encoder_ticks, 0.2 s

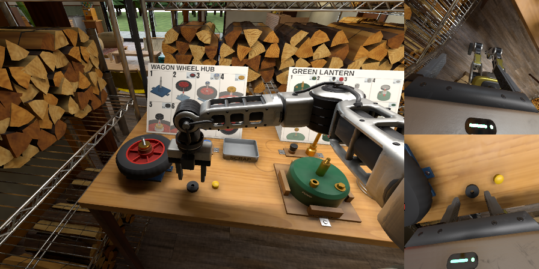R joints 82 38 -94 100 -98 83 -86, 445 -146 59, 0 0 -100, -52 -86 0, 56. L joints 1 132 31 132 -39 81 -130, 257 224 311, 0 0 -100, 0 -100 0, 110. Torso joints 406. Base. Head -24 37. Camera 119 -35 474, 73 -32 -60, -40 -91 0
2985,2479,983,3182,938,2991,1064,56,2062,3551,2404,3552,1604,2973,568,110,406,0,0,2048,1776,2470

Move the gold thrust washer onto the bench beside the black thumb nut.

3046,2465,1015,3170,998,3052,1060,56,2061,3551,2403,3552,1603,2972,568,110,407,0,0,2048,1777,2470
